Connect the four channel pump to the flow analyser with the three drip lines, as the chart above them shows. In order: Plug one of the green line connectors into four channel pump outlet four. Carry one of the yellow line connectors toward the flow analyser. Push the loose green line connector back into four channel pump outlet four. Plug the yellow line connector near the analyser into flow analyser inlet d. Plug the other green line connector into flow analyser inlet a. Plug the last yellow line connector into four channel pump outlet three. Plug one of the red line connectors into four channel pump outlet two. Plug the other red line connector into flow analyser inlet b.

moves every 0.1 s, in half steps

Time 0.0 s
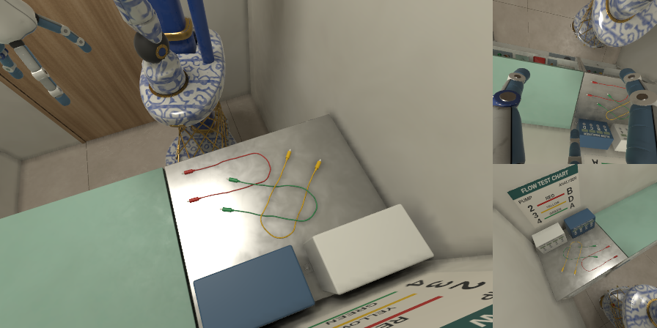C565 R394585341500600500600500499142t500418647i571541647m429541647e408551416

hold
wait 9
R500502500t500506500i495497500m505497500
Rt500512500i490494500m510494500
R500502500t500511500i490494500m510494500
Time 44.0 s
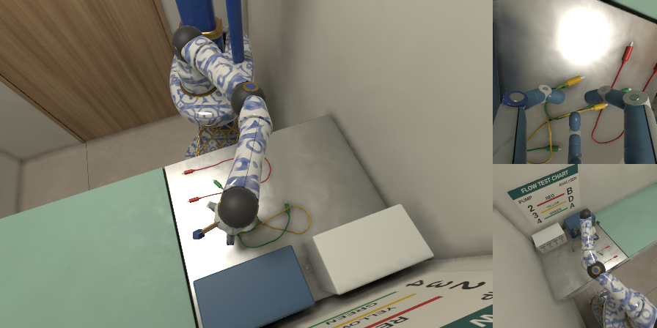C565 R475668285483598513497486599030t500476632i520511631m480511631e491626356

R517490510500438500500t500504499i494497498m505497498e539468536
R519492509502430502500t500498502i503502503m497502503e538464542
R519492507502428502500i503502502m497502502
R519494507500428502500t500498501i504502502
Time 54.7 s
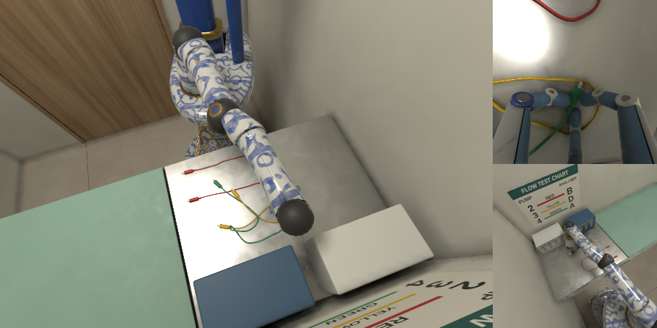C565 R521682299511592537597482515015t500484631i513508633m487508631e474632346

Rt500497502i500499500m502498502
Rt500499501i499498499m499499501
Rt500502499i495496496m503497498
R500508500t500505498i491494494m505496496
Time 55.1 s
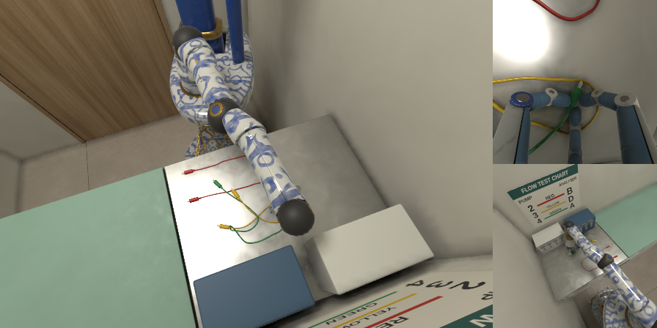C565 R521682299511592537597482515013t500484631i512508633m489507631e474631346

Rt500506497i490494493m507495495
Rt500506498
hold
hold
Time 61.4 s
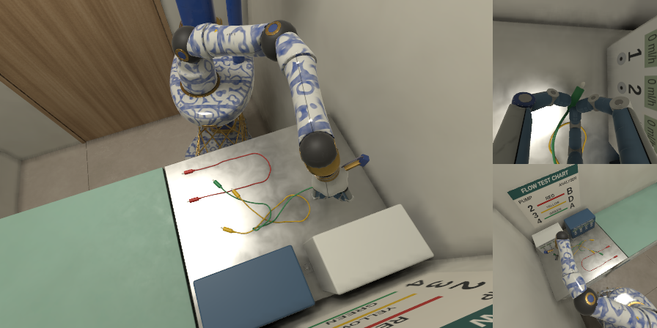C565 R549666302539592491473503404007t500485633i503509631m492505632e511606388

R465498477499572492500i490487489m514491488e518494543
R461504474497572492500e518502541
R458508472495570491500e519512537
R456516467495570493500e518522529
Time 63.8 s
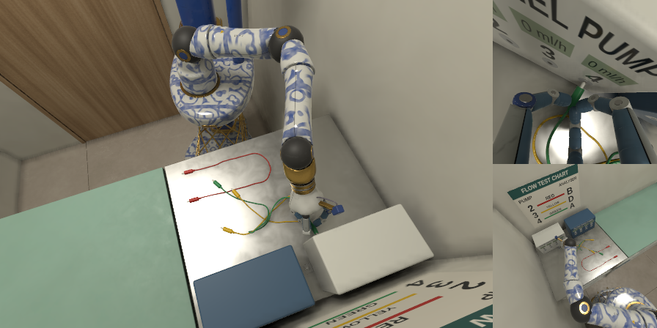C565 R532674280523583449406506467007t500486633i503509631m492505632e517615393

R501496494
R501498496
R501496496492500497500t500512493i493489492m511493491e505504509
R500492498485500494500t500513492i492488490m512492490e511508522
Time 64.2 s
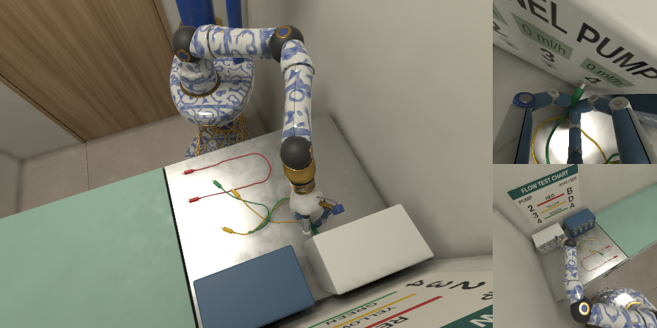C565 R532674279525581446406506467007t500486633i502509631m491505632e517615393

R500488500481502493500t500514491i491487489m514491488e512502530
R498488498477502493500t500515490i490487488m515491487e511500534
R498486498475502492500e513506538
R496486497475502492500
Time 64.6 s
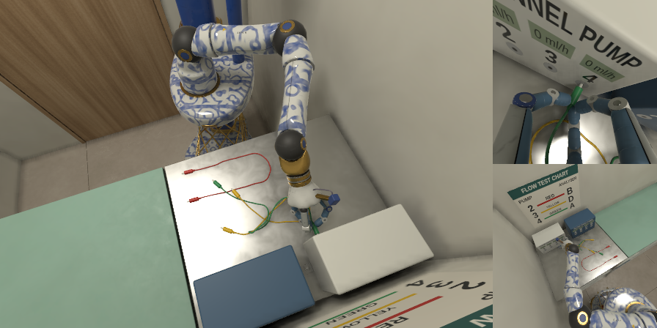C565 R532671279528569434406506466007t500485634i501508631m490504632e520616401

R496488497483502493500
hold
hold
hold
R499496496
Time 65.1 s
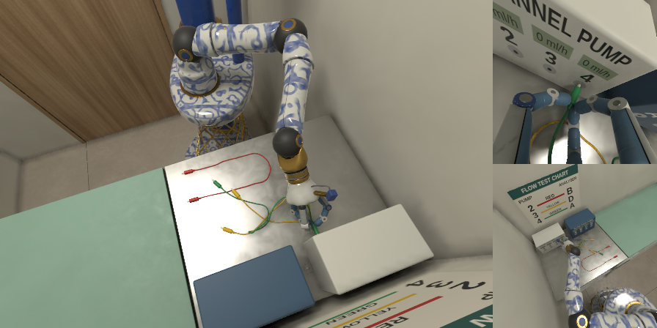C565 R532671279529566430406506466007t500485635i501508631m490504632e521617403

R497496495
R497496492
R500496488
R500498484
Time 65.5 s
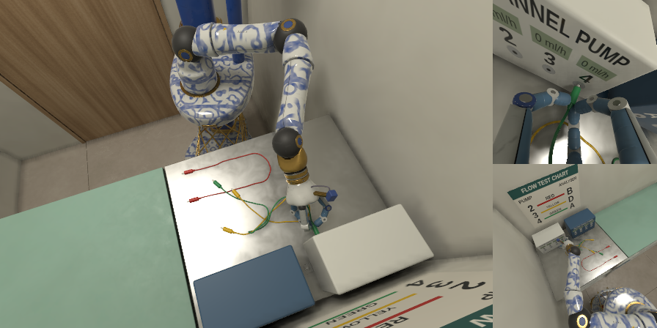C565 R532670279529566430406506466007t500485635i501508631m490504632e520617403

R503498482
R503498482
R502498484
hold
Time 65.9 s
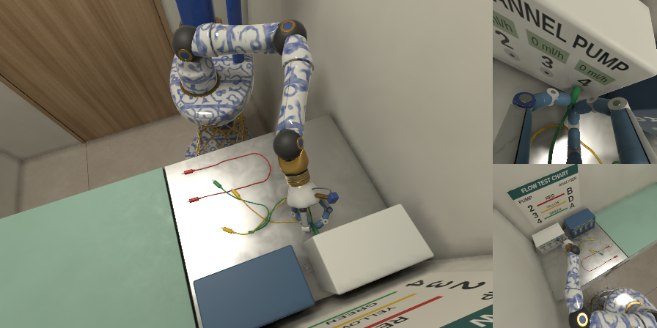C565 R532670278529566430406506466007t500485635i501508630m489504632e520617401

hold
R499500490
R499500492
R499500496
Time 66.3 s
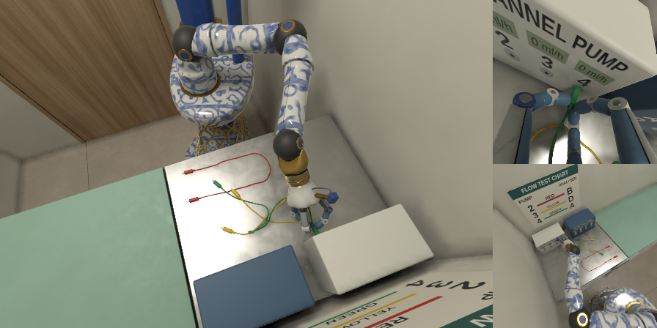C565 R532670278529566430406506466007t500485635i501508630m489504632e520617402

R498500498
hold
hold
R500500500500500500500
hold
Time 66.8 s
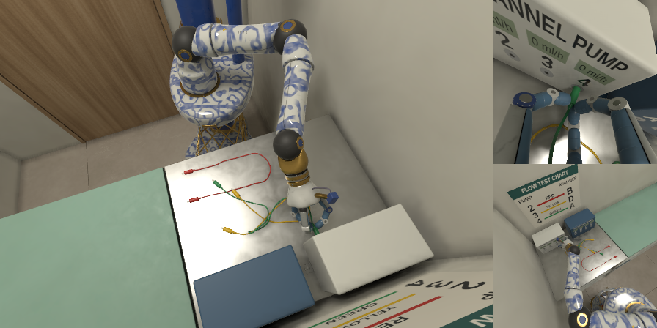C565 R532670278529565430406506466007t500485635i501508630m490504632e520617402

hold
hold
Rt500515489i491491490m516492488
Rt500508493i499496495m508497493
Rt500497498i511503500m497504499
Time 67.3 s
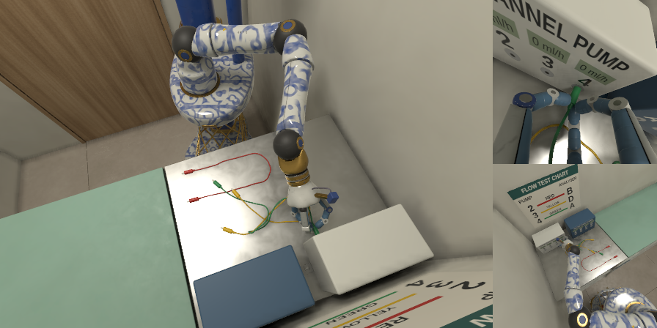C565 R532670278529565430406506466008t500485634i502509630m490505632e520617402

Rt500492498i517506502m491507501
Rt500491499i516506503m489507501
Rt500494500i511501503m491505502
Rt500498500i505499501m497502501
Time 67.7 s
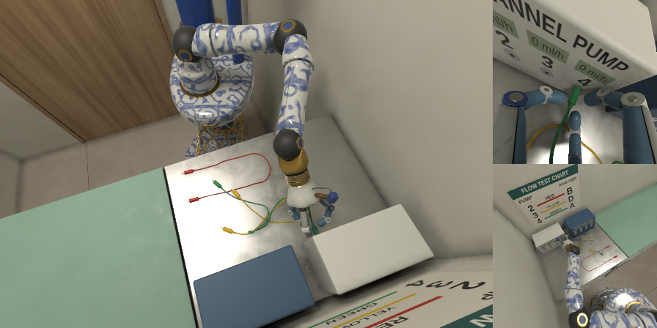C565 R532670278529565430406506466030t500476632i519512633m480512632e520617402

hold
Rt500501500e496486499
R498500498500502500500m500499500e483448491
Re468418481
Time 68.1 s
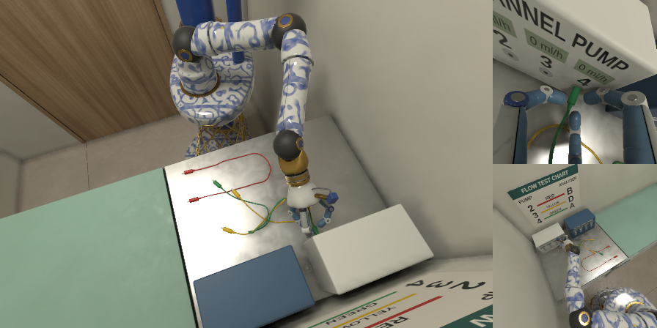C565 R532670277529565430406506467030t500477632i519511632m480512633e519612401

R498498500e459412476
Re452418471
Ri501500500e448426468
Re445434464
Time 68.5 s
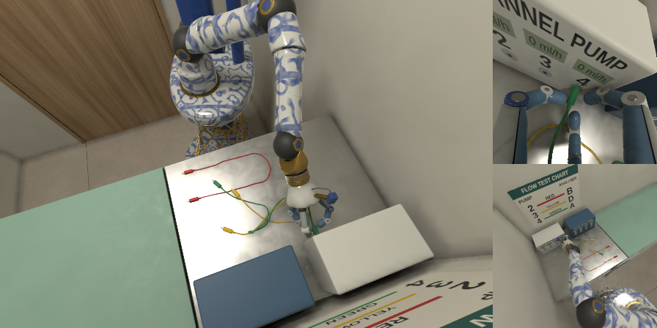C565 R532670278528565430406505467030t500477632i519512632m480511633e509594395

Ri502500500e445444464
R498498500i502500501e445454464
Re449462464
R498496500e458472472
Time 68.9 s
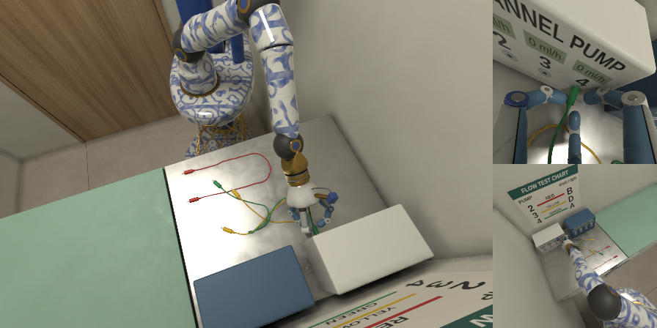C565 R532670278528565430406506467030t500477632i519511632m480511633e498584388

R493494505500502500500e475480488
R486496510502506500500e476480497
R479494517508514503500e439462475
R473480518511524506500i499500500
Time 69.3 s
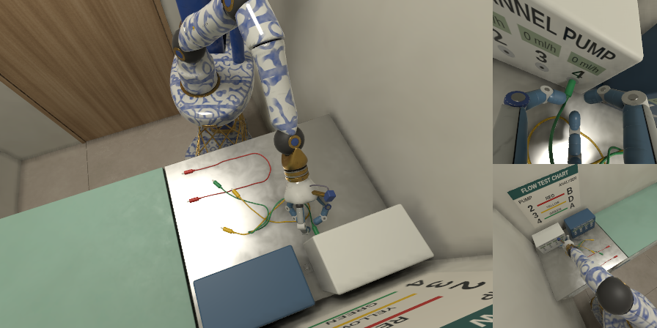C565 R529668280522568430403505475031t500477632i521511633m480511633e490579385

R467466518515534508500
R463466519523542509500
R461474521531550509500
R459478516535554507500
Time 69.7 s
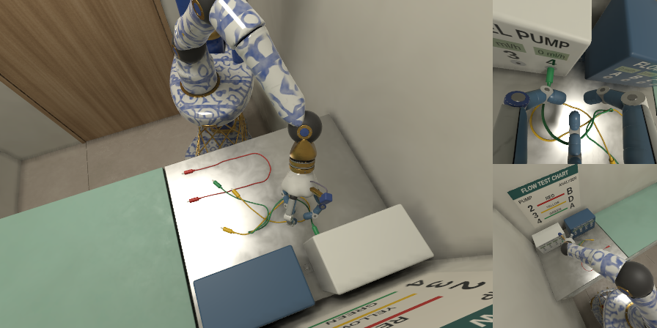C565 R520661284495580440400500509030t500477632i520511633m480511633e475574377

R458482512536556505500
R458484510534558503500
R456484508531560498500
R455486504525562496500e497544453
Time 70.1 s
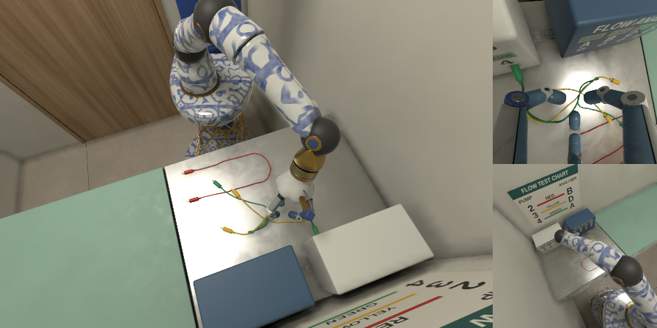C565 R510657287475591467413494549030t500477632i520511633m480511633e475580370

R454490499521564495500e485548447
R450492497515566496500e483548449
R450496495508566497500e484544457
R449500493504566499500e487542464
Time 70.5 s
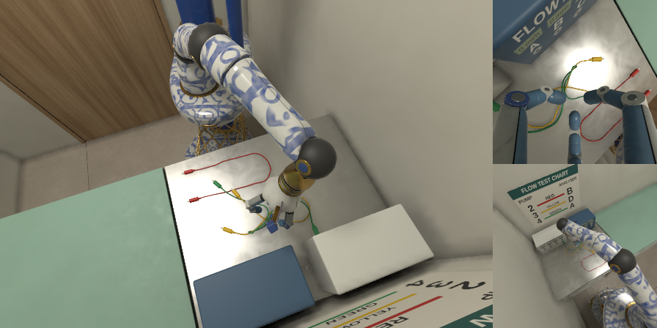C565 R499655287468594490446491584030t500477632i520511633m480511633e471589360

R447502490502566500500
R447506488500566500500
R448512484500564500500e489556462
R446520480502562500500
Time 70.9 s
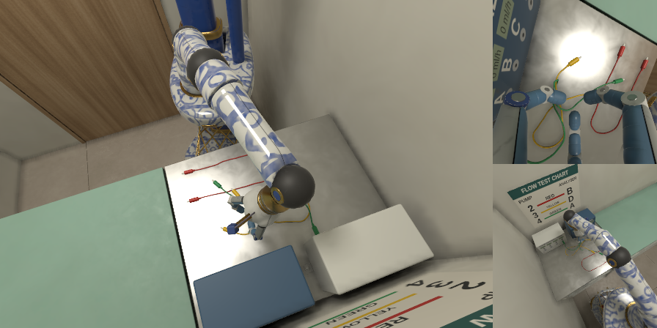C565 R487657285467594507493490599030t500477632i520511633m480511633e468598353

R441536475502560500500
R443550474500552502500
R454558479500530502500
R469556488500510502500
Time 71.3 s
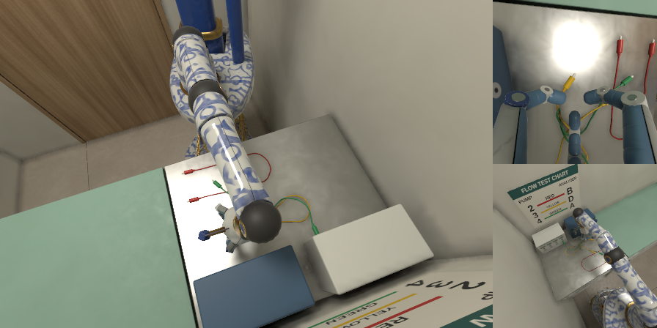C565 R476668280470594517524490597030t500477632i520511633m480511633e466614346

R485540494500502500500
R494526497
hold
R500500500
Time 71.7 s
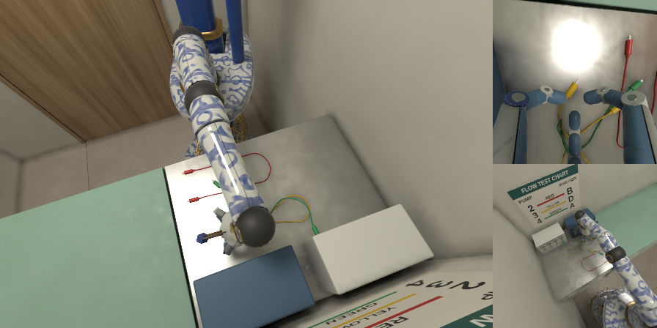C565 R475673280471594517525490596030t500477632i520511633m480511633e464614345

hold
hold
R500502500
R500510502
R500520502500498500500
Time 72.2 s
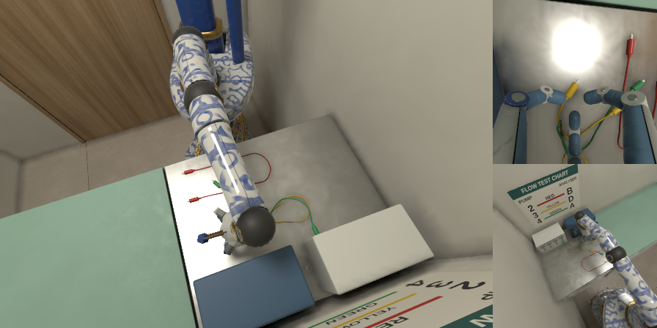C565 R475674280470594517524490597030t500477632i520511633m480511633e463614345

R500530502
R500536502
R500532502
R500526500
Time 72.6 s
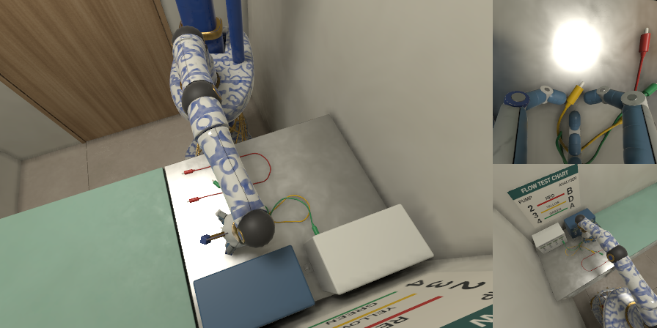C565 R475681281470594517523490597029t500477632i520511633m481511632e462614345

R500520500
R498518500
R496512499m496501504
R496510499t500499501
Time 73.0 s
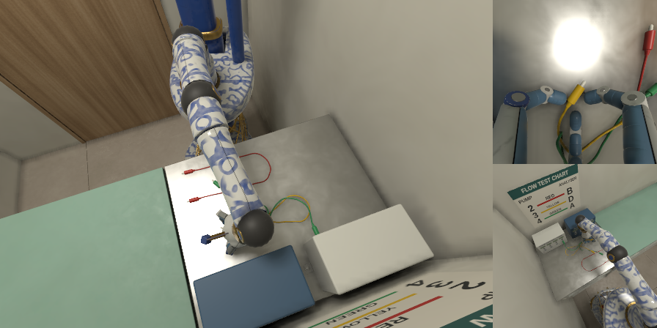C565 R476682281472594517523490597028t500478632i520511633m483511630e462614344

Rm495501505
Rm494501505
Rm494501506
Rm493501506
Rt500503501i497498500m498500505
R496508499t500505500i495497500m501498503
Rt500505500
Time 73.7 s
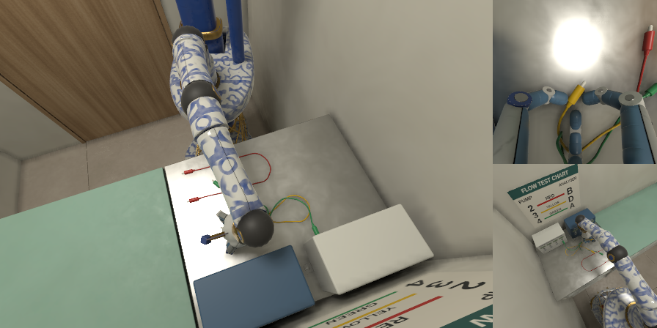C565 R475682281471594517523490597022t500481633i517510633m485510631e462614345

Rt500504500i495497500m502498502
Rt500504500i495497500m502498502
Rt500499500i495497499
Ri500500499m502498502
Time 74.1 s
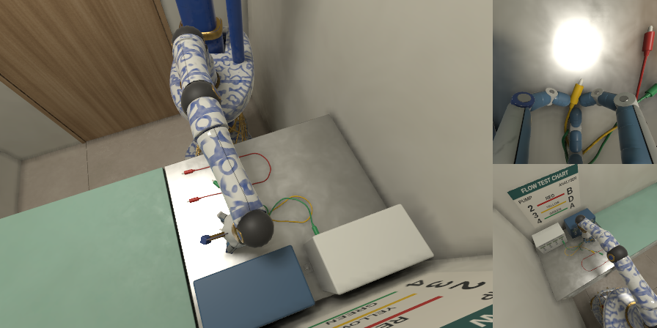C565 R475682281471594517523490597015t500483632i512508634m488508631e462614344

Rt500497500m502497502
R498508500
Rm502497501
Rm502497501
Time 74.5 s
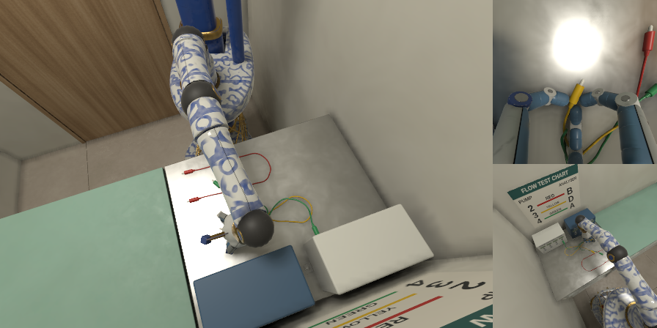C565 R475682281471594517523490597013t500482632i514508633m492506631e462614344

Rm502497501
Rm502497501
R498508500m502497501
Rm502497501
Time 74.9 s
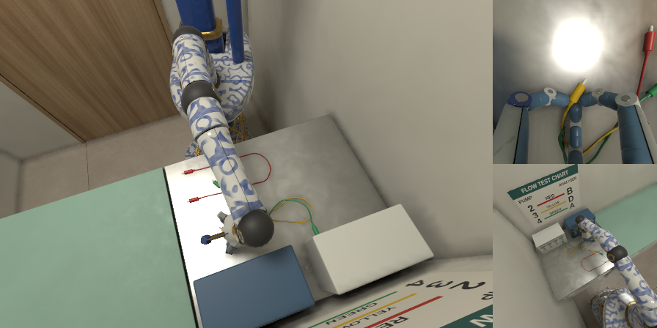C565 R475682281471594517523490597010t500482631i514508633m496504632e462614345

Rm502497501
Rt500500501m499499501
Rt500502500i496498498m501498498
Rt500505498i493495495m504496495
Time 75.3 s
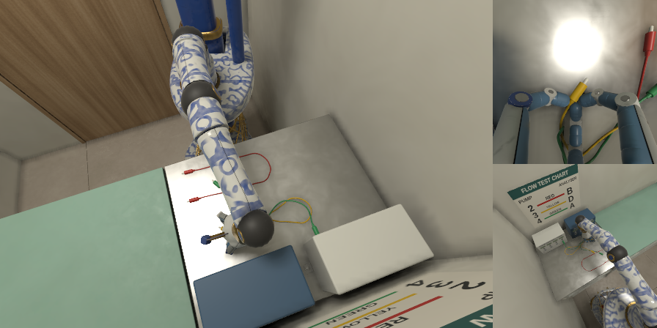C565 R475682280471594516523490597007t500483631i512507632m498503631e462614345

Rt500506498i491494494m506495494
R500508502t500506498
hold
Rm506495496
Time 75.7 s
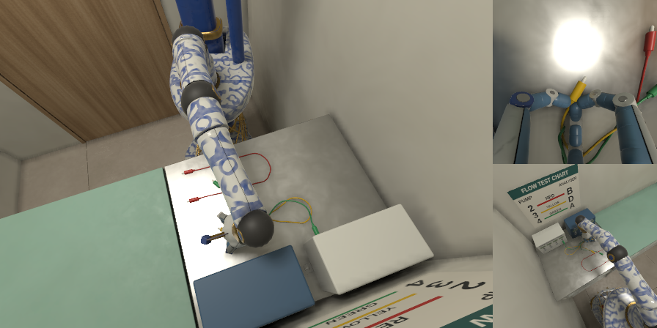C565 R475682281471594516523490597004t500485630i510506631m499502630e462614344

hold
Ri493496496
R500500500500500500500t500507497i491495494m508494493
R500496500t500510495i487492490m511492489
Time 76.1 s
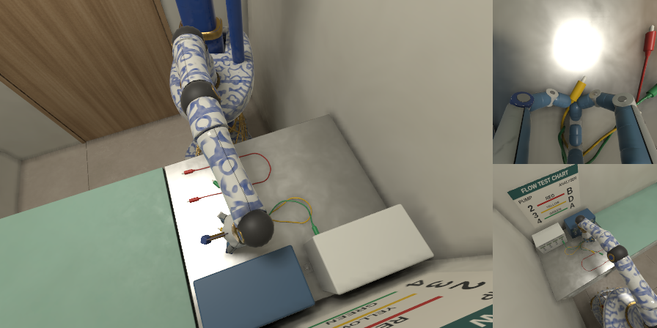C565 R475682280471594516523490597003t500485631i510506631m499502631e462613345

R500492500t500511494m512492488
R500478502t500507497i491494494m509494493
R500468502500500502500
R500464500t500507496
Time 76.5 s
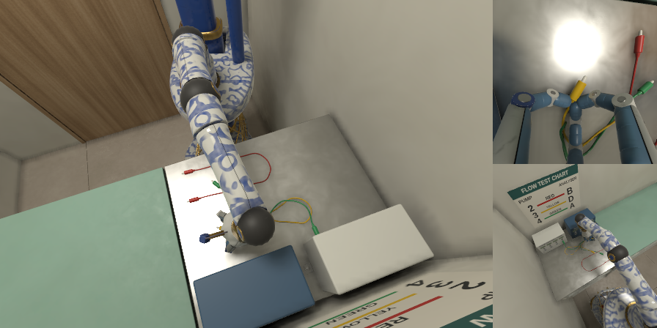C565 R475677281470594516524491597003t500486631i509506631m499502631e462612345

R500468500t500508496i490494493m509493492
R500480500
hold
Ri490493492
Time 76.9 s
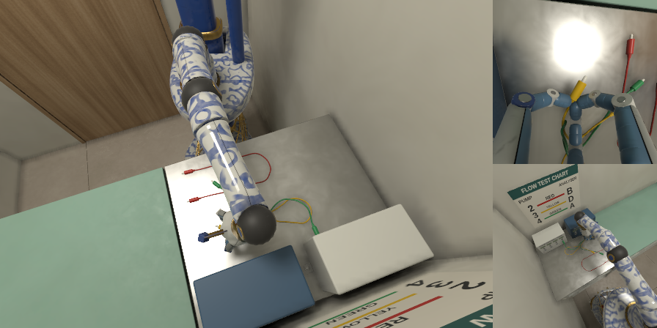C565 R475674280470594516523491597002t500486632i509506632m499502631e463612345

Rm510493491
R496500501500498500500
R488498500500496500500
R476492497500490500500
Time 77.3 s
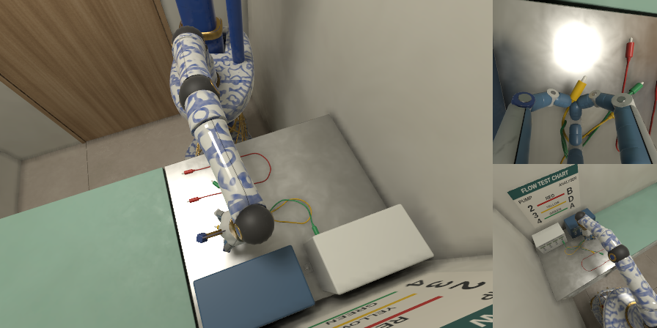C565 R473674280470594516521491597002t500486632i509506632m499502631e462610346

R469488493498472502500e469460504
R469484491497456506500
R473484492495444505500t500509495i489493492
R477486491493436505500t500510494i488492490m512492489
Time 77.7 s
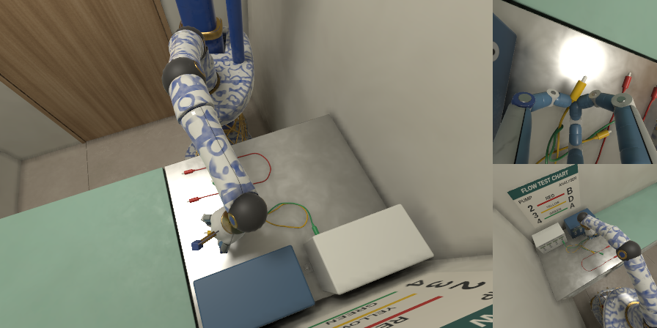C565 R467671278464593501486493599002t500486632i509506632m499502632e455600348

R479488491493434505500t500511493i486491488m513491487
R483490491493434503500t500512493m514491487
R485492492492434501500
R487494490492434501500
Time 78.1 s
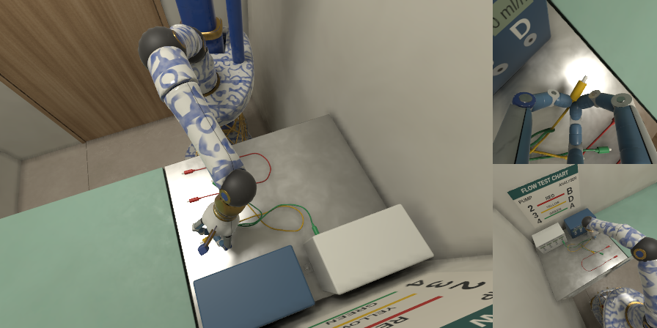C565 R463669275467592478439497580002t500487632i509506632m499502632e447586355

R487498490492434501500i485491488
R487500490492434499500m514490486
R487502490492434497500
R488504488492434497500
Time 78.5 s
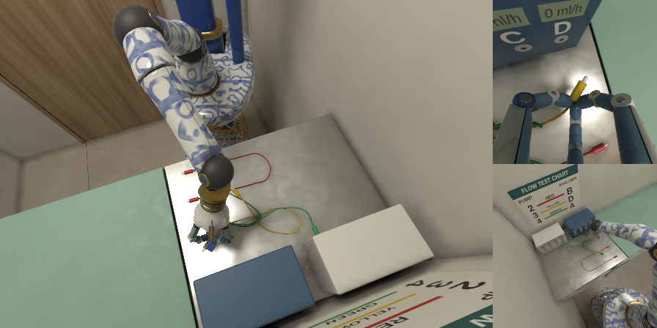C565 R461669273483590460408501540002t500487632i509506632m499502632e436579361

R488506484493434495500
R488510482493436493500
R489516480495436493500
R491520477495436493500
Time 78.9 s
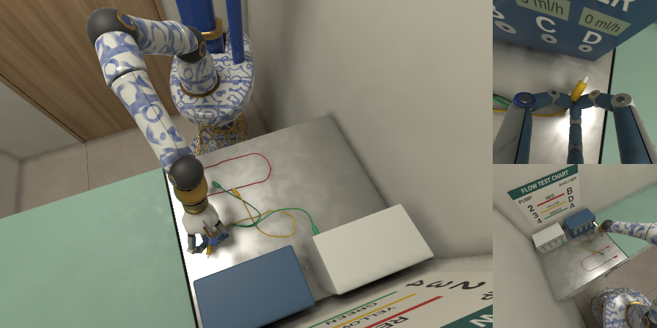C565 R461672269509588454401505491002t500487632i509506632m499502632e421580362

R492522471495448493500
R495522467497466495500
R500518472499482496500
R503510478t500510494i488492490m513491489
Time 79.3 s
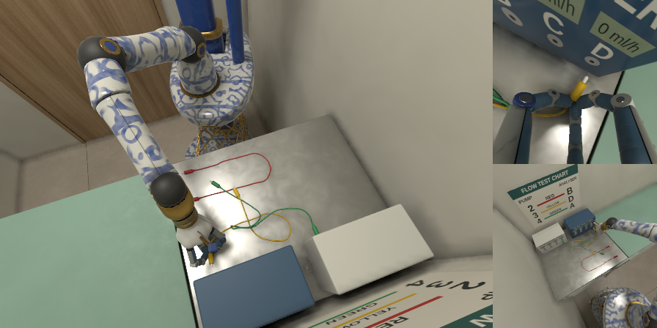C565 R461676262522587455405508468002t500487632i509506632m499502632e410592358

R501504490t500508495i490493492m510493491
R500502498500502500500
Rt500509495
hold
